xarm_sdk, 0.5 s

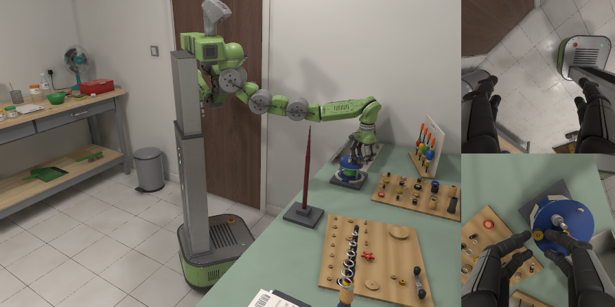R 597 -523 128, 0 0 -100, -14 99 0, 20, tips 18 -18 147, 18 18 147, -18 18 147, -18 -17 146. L 37 471 124, 0 0 -100, 0 -100 0, 126, tips 18 74 147, 18 -74 147, -18 -74 147, -18 74 147. Base. Camera -387 -1713 820, 26 87 -41, 96 -29 -3
right.set_servo_cartesian([596.6, -522.6, 128.0, 180.0, 0.0, -172.2])
right.set_gripper_position(138)
right.move_thumb(18.1, -18.2, 146.8)
right.move_index(18.4, 18.2, 147.0)
right.move_middle(-18.4, 17.7, 146.5)
right.move_ring(-18.4, -17.3, 146.2)
left.set_servo_cartesian([36.6, 471.4, 124.2, -180.0, 0.1, 0.0])
left.set_gripper_position(850)
left.move_thumb(18.4, 74.0, 146.6)
left.move_index(18.4, -74.1, 146.5)
left.move_middle(-18.4, -74.1, 146.5)
left.move_ring(-18.4, 74.1, 146.5)
base.move(0.0, 0.0, 0.0)

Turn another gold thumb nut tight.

right.set_servo_cartesian([595.4, -517.8, 128.0, 179.9, 0.0, -155.2])
right.set_gripper_position(135)
right.move_thumb(18.1, -18.3, 146.8)
right.move_index(18.4, 18.5, 147.0)
right.move_middle(-18.4, 17.0, 146.6)
right.move_ring(-18.4, -18.3, 146.2)
left.set_servo_cartesian([36.7, 471.5, 124.1, -180.1, 0.0, 0.0])
base.move(-0.1, 0.0, 0.0)
